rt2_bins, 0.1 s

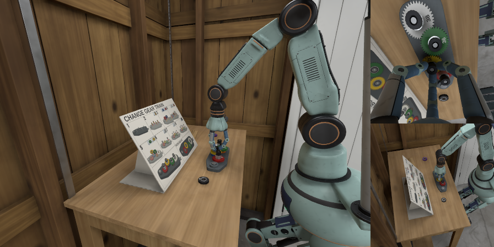R 334 -33 63, 0 0 -100, -66 75 0, 18, tips 0 -18 147, 15 9 146, -13 9 147. Base. Camera 215 714 404, 33 -90 -29, -94 -33 -2

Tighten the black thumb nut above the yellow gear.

0 128 128 129 127 128 89 252 128 129 127 126 128 127 129 127 127 128 128 128
